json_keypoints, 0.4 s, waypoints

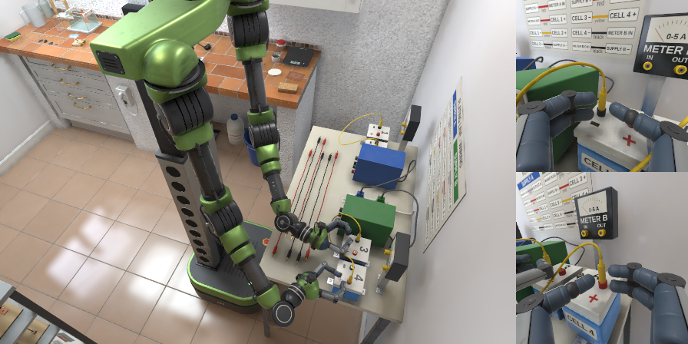R 580 -288 131, 87 49 0, 49 -87 1, 16, tips 0 -17 129, 12 16 130, -12 16 131. L 577 -122 131, 92 38 0, 38 -92 -1, 18, tips 0 18 130, 12 -17 131, -12 -17 131. Base. Camera 515 -781 1180, -26 60 -76, 94 35 -4
{"right": {"points": [475.5, -347.8, 130.9, 570.9, -272.6, 130.8, 588.8, -304.1, 131.3], "thumb": [0.0, -17.3, 129.0], "index": [11.5, 15.9, 130.1], "middle": [-11.5, 16.2, 130.5]}, "left": {"points": [466.1, -167.9, 130.6, 584.1, -139.1, 130.5, 569.6, -104.4, 130.8], "thumb": [0.0, 17.7, 129.7], "index": [11.5, -16.9, 130.8], "middle": [-11.5, -17.0, 130.6]}, "base": [0.0, 0.0, 0.000]}

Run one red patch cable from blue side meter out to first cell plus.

{"right": {"points": [429.2, -375.5, 148.1, 524.0, -300.3, 139.7, 541.8, -330.8, 142.7], "thumb": [0.0, -16.6, 129.4], "index": [11.5, 15.4, 130.0], "middle": [-11.5, 16.1, 130.5]}, "left": {"points": [415.3, -165.0, 180.9, 530.6, -127.2, 178.8, 514.8, -96.0, 172.2], "thumb": [0.0, 17.5, 129.7], "index": [11.5, -15.9, 130.8], "middle": [-11.5, -16.0, 130.6]}, "base": [-0.1, -0.1, 0.000]}
